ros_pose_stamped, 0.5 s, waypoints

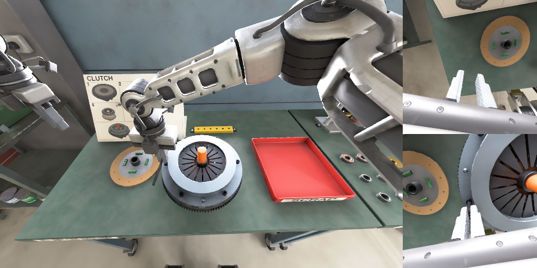R 365 121 141, 0 0 -100, -11 -99 0, 5. L 419 419 233, 0 0 -100, -34 -94 0, 24. Base. Head 0 45. Camera 121 0 491, 71 0 -71, 0 -100 0
right_pose: {position: {x: 0.3646, y: 0.1207, z: 0.1410}, orientation: {x: 0.999, y: -0.053, z: 0.000, w: 0.000}}
right_gripper: {position: 0.0054}
left_pose: {position: {x: 0.4190, y: 0.4194, z: 0.2325}, orientation: {x: 0.985, y: -0.174, z: -0.002, w: 0.001}}
left_gripper: {position: 0.0237}
base: {forward: 0.0000, left: 0.0000, turn_left: 0.000}
head: {pan: 0.001, tilt: 0.786}

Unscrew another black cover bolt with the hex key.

right_pose: {position: {x: 0.3671, y: 0.1255, z: 0.1405}, orientation: {x: 0.869, y: -0.494, z: 0.000, w: 0.000}}
right_gripper: {position: 0.0004}
left_pose: {position: {x: 0.4191, y: 0.4193, z: 0.2326}, orientation: {x: 0.985, y: -0.174, z: -0.002, w: 0.001}}
base: {forward: 0.0000, left: 0.0001, turn_left: 0.000}
